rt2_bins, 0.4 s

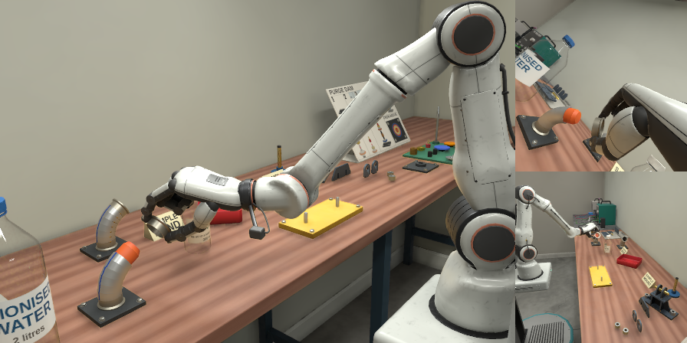R 598 342 136, 67 30 -68, 53 43 73, 25, tips 21 35 176, 21 98 178, 9 64 89, -14 61 80, -31 59 72. Base. Camera -172 864 525, 65 -70 -29, -74 -67 -4

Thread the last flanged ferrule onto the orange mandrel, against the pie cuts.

0 129 158 120 129 123 129 237 128 128 128 128 128 128 128 128 128 128 128 128 128 128 128 128 128 128
